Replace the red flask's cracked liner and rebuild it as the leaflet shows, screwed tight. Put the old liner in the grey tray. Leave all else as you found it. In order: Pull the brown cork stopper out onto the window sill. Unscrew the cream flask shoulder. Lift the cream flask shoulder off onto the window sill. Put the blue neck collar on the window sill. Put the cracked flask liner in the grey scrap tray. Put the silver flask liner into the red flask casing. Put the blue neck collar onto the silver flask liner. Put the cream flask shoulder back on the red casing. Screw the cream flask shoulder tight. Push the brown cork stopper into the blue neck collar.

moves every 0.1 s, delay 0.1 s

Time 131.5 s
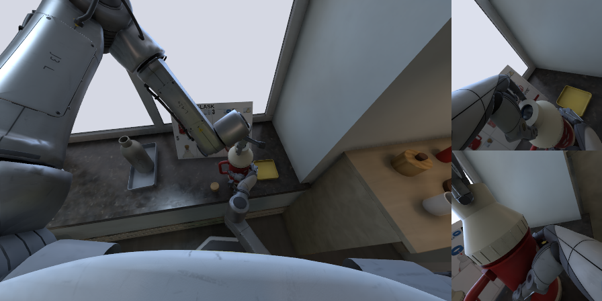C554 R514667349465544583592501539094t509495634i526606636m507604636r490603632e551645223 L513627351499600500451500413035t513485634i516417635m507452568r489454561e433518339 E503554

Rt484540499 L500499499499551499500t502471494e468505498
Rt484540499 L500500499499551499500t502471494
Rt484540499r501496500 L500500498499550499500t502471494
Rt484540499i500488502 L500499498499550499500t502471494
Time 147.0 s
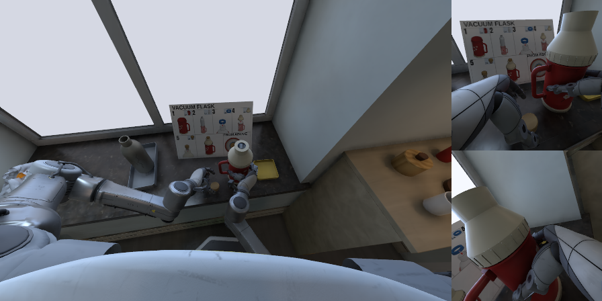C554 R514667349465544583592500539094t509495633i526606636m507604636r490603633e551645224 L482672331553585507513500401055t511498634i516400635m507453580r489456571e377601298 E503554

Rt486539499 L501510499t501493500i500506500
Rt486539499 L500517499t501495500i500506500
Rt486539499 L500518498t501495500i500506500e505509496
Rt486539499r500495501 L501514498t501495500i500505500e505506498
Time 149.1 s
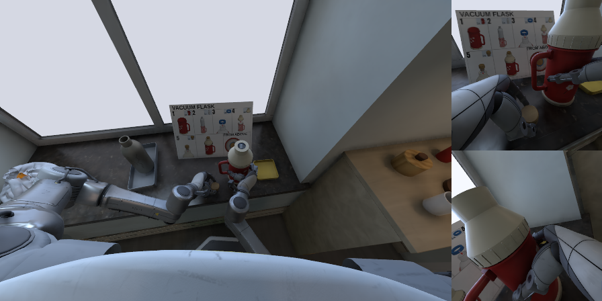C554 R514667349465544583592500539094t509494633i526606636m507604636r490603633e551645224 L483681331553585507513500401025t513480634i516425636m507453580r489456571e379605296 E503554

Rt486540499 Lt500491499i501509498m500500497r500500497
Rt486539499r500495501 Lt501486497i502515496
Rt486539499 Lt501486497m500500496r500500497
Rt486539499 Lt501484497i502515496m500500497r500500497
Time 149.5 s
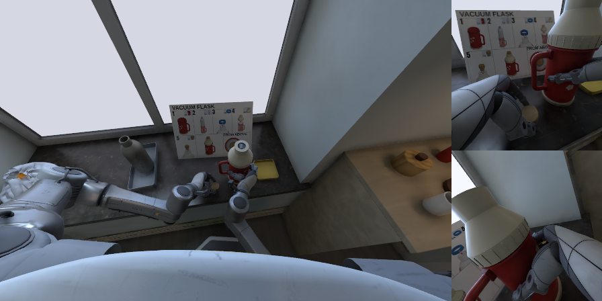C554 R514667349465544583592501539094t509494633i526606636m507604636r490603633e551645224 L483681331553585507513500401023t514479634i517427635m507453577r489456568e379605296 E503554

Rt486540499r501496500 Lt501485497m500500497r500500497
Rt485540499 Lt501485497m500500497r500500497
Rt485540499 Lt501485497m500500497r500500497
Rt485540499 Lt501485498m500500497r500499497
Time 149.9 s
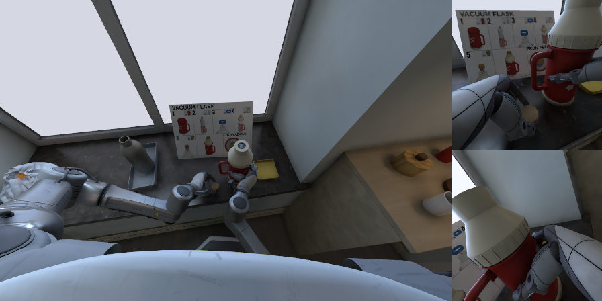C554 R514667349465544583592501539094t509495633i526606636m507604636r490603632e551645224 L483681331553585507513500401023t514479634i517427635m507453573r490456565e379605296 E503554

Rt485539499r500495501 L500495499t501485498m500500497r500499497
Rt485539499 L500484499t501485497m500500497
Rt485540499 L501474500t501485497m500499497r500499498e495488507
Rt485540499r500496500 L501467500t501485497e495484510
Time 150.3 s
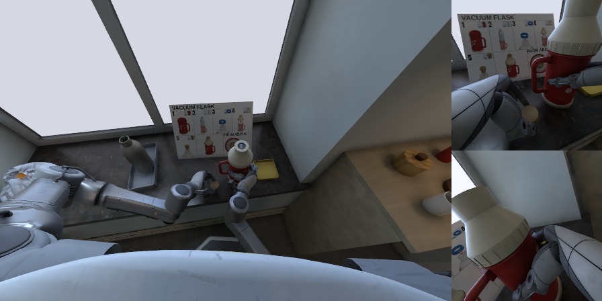C554 R514667349465544583592501539094t509494633i526606636m507604636r490603633e551645224 L482676331553585507513500401023t514479634i517427635m507453570r489455562e379604296 E503554

Rt485540499 L501463499t501485497m500499499r499499499e494482510
Rt485540499 L501461499t501485497m500499499r499499499e494481510
Rt485540499r500495501 L501461499t501485497e495482509
Rt485539499 L501461500t501485497e495482509
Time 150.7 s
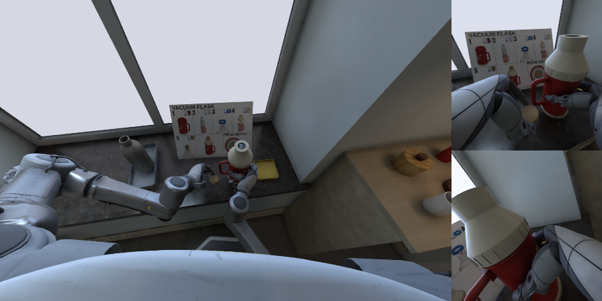C554 R514667349465544583592501539094t509495633i526606636m507604636r490603632e551645224 L482660331553585507513500401024t514479634i517427635m507452568r489454560e376596300 E503554

Rt485540499 L502460501t501485497e497480511
Rt485540499r500496500 L502460503t501485497e498478512
Rt485540499 L503460508t501485497e499475514
Rt485540499 L504460515500501500500t501485497e500470517
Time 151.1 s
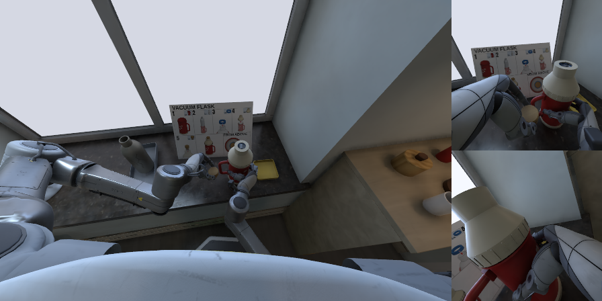C554 R514667349465544583592500539094t509495633i526606636m507604636r490603632e551645224 L483643332553585507513500401024t514479634i517427635m507451568r488454560e374587305 E503554

Rt485540499r501495500 L506461523501502500500t501485497e501467518
Rt485540499 L507464530500503500500t501485497e503465518
Rt485540499 L511465534500503500500t501485497e506465519
Rt485540499 L517465532500503500500t501485497e512468521
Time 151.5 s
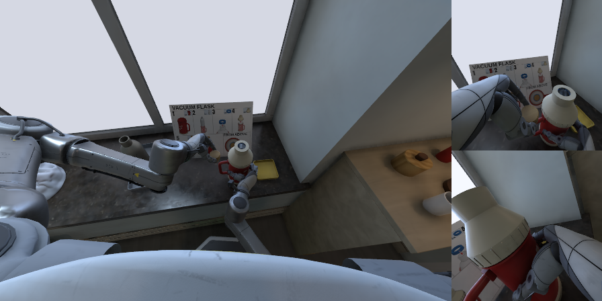C554 R514667349465544583592501539094t509495633i526606636m507604636r490603632e551645224 L486625345553585505509500400024t514479634i517427635m507451568r488454560e375570314 E503554

Rt485540499 L523464525500504501500t501485497e518470523
Rt485540499r500494501 L531464515501504501500t501485497e524475525
Rt485540499 L538465505501503500500t501485497e532479527
Rt485540499r500495501 L541468497500503500500t501485497e535483526
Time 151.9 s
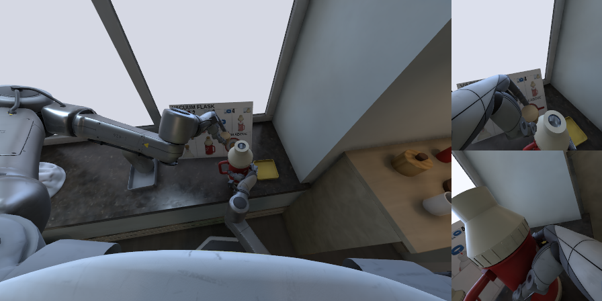C554 R514667349465544583592500539094t509494633i526606636m507604636r490603632e551645223 L499610353553585502504500400024t514479634i517427635m507451568r488454560e385558325 E503554

Rt485540499i500488502 L538477494500503500500t501485497e535488522
Rt485540499 L529497494t501485497
Rt485540499r500496500 L518514496501501500500t501485497
Rt485540499 L508519498t501485497
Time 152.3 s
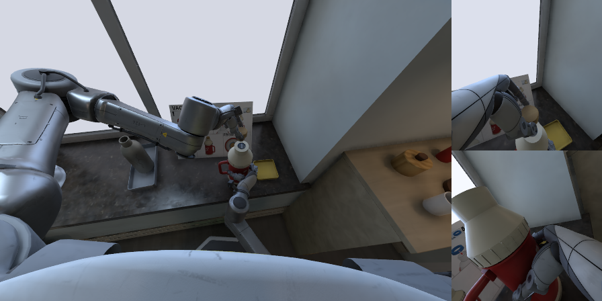C554 R513667349465544583592501539094t509494633i526606636m507604636r490603632e551645223 L511608351553585500501500400024t514479634i517427635m507451568r488454560e397559332 E503554

Rt485540499 L502516498t501485497
Rt485540499r500495501 L500510499t501485497
Rt485540499 L500504499t501485497
Rt485539499 Lt501485497
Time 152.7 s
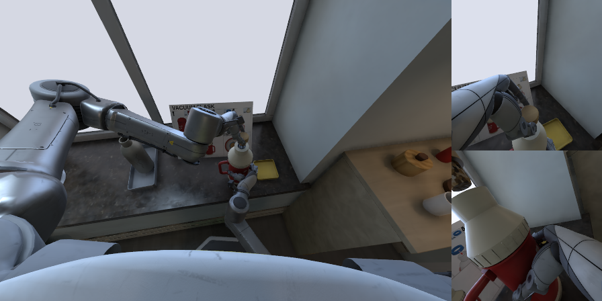C554 R514667349465544583592501539094t509494633i526606636m507604636r490603632e551645223 L512612351553585501500500400024t514479634i517427635m507451568r488454560e398563331 E503554

Rt485540499r500496500 Lt501485497
Rt485540499 Lt501485497
Rt485540499 Lt501485497
Rt485540499r500495501 L501501499t501485497
Rt485540499 L500505499t501485497
Rt485540499 L500507499t501485497e498504499
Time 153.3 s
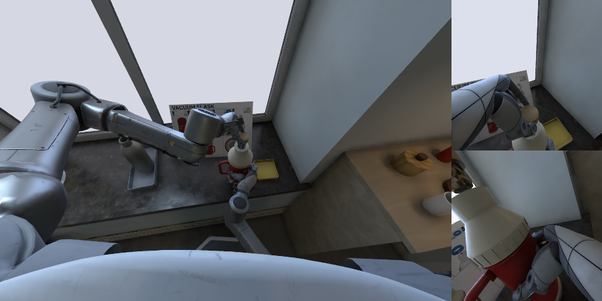C554 R514667349465544583592501539094t509494633i526606636m507604636r490603633e551645223 L512614351553585500500500400024t514479634i517427635m507451568r488454560e397564331 E503554

Rt485540499 L500508499t501485497e500501500
Rt485540499r501496500 L500508500t501485497e500504499
Rt485540499 L500510500t500485497
Rt485540499 L501512499t500485497
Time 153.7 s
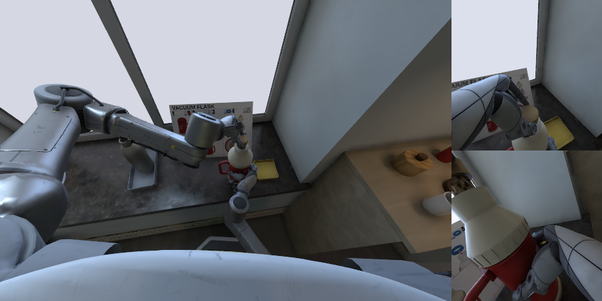C554 R514668349465544583592501539094t509494633i526606636m507604636r490603632e551645223 L512617351553585501500500400024t514479634i517427635m507451568r488454560e398566331 E503554

Rt485540499 L501512498t500485497
Rt485540499r500495501 L500509499t500485497
Rt485540499 L500506500t500485497
Rt485540499 Lt500485497
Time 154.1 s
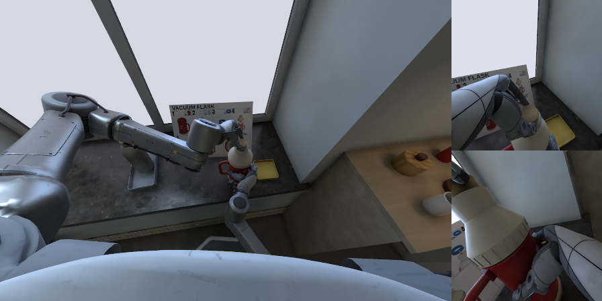C554 R514668349465544583592501539094t509494633i526606636m507604636r490603632e551645223 L512622351553585500500500400024t514479634i517427635m507451568r488454560e398570330 E503554

Rt485540499r500496500 Lt500485497
Rt485540499 Lt500485497
Rt485540499i499488502 Lt500485497
Rt485540499r500495500 Lt500485497
Rt491523501i500493501m500490500r500497500 Lt500491499i501509498
Rt498504500i500499500m500498500r500499500 Lt500498500i500502500
R501499499500499500500t500499500i500501500m500501500r500501500 L500499499500499500500t500501500i500499500
R501498499
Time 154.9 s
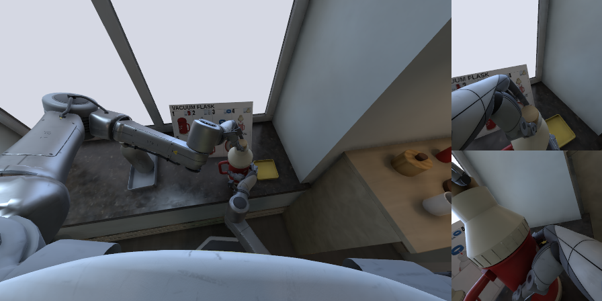C554 R514668349465544583592501539097t509493633i526607636m507605636r490603632e551645223 L512622351553585501501500400026t514480634i516426636m507451568r488454560e398571330 E503554

R500498499500499500500i500501500m500501500r500502500 L501499498500499500500t500501500i500499500
R500499499500498500500t500500501i500501500m500501500 L501499498500499500500
Rt500497500i501504499m500504500r500504500 L501499499500499500500t499504500i500496500
R501499500500499500500t499493498i500509496m500511498r500510498 L501499499500498500500t499507500i500490500m500501505r500502504
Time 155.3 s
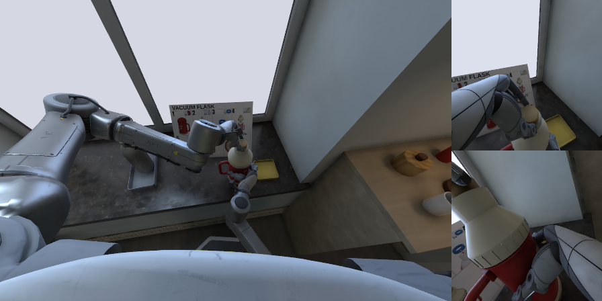C554 R514667349463544582591501541100t509491633i526609636m507606636r490605632e552645223 L512622351553585501502500400027t513481634i516424636m507451568r488454560e398571330 E503554

R501499500500499500500t499489495i500514493m499513496r499514496 L500494499t498509500i500487500m500501506r501503507
Rt499488494i499514492m499513494r499512495 L500484499500501500500t498510500i500486500m500500506r501502508e499487503
R501497496501499500500t499492495i499508495m499508495r499510495 L497475501500502500500t498510500i500488500m500500507r500501506e496475504
R504493488500500500500t500498498i499502499r500506496 L489469504500502500500t499509500i500490500m500500506r500500504
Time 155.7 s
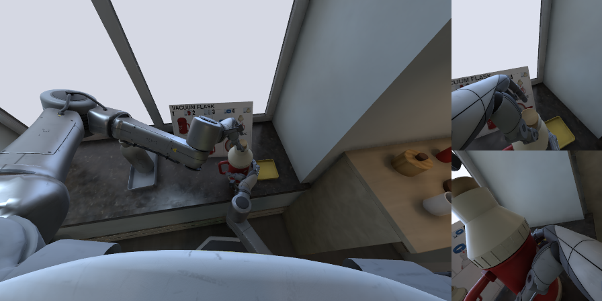C554 R514667349462544581591501542104t507479628i525623628m507621631r489619628e553645223 L512618351553585501503500400045t512492634i516409636m507452574r489456567e398569330 E503554

R507490482500501500500m500502498 L478470509500502500500t499505500m500501505r500500503
R508489478500502500500 L465481515t500501500
R509488476501502500500i500499500 L457493519e459481476
R511486473501502500500 L456497520t500498500e463482475
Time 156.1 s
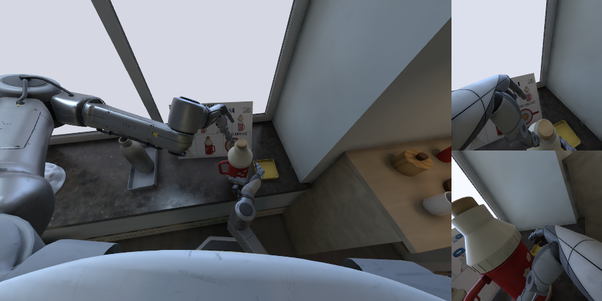C554 R517662339464544582592501540104t508479627i525624629m506624629r489624625e554643213 L497608358553585500501500400054t511498634i516402636m507453580r489456571e383555324 E503554

R513485470500502500500 L461498517e468485476
R514484469e512492472 L471498513
R513485471 L480498509
R510488477 L490499504
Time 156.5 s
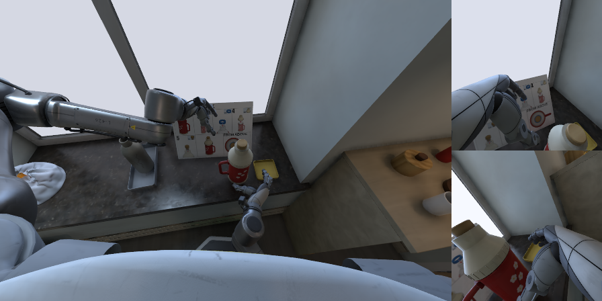C554 R523656328465544583592501539104t508479627i525623628m506624629r489624625e558641204 L484608364553585500501500400053t511497634i516401636m507453580r489456571e374551317 E503554

R507492484 L496499501
R504495491
R502497496
hold
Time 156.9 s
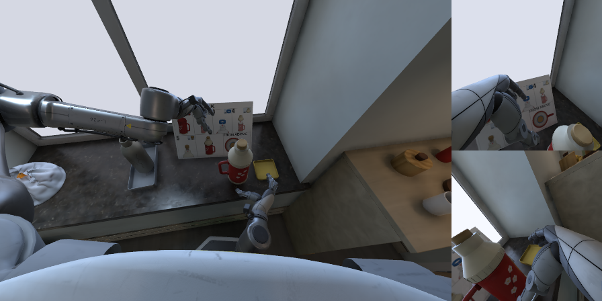C554 R525653322465544583592501539104t508479627i525623628m506624629r489624625e561638196 L482607365553585500501500400053t511497634i516401636m507453580r489456571e371550315 E503554

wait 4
R502500499
hold
hold
hold
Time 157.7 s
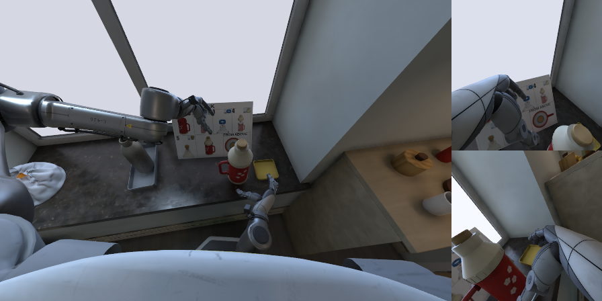C554 R525653322465544583592501538104t508479627i525623628m506624629r489624625e561638196 L482607365553585500501500400053t511497634i516401636m507453580r489456571e371550315 E503554

hold
hold
hold
hold
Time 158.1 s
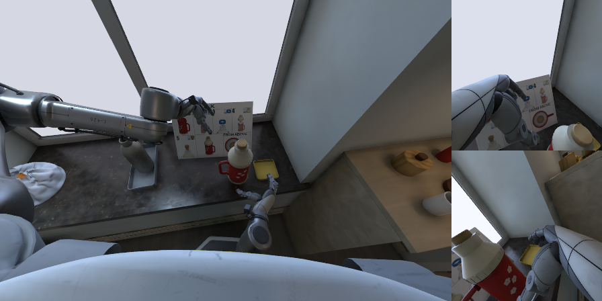C554 R525653322465544583592501538104t508479627i525623628m506624629r489624625e561638196 L482607365553585500501500400053t511497634i516401636m507453580r489456571e371550315 E503554

hold
hold
hold
hold
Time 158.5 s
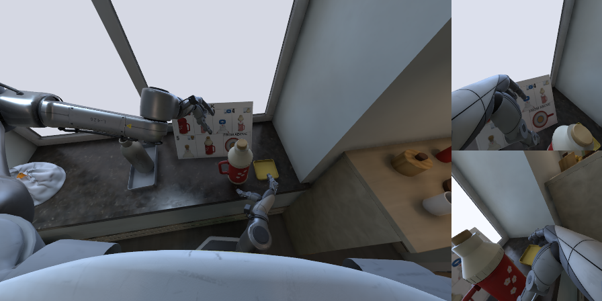C554 R525653322465544583592501538104t508479627i525623628m506624629r489624625e561638196 L482607365553585500501500400053t511497634i516401636m507453580r489456571e371550315 E503554

done
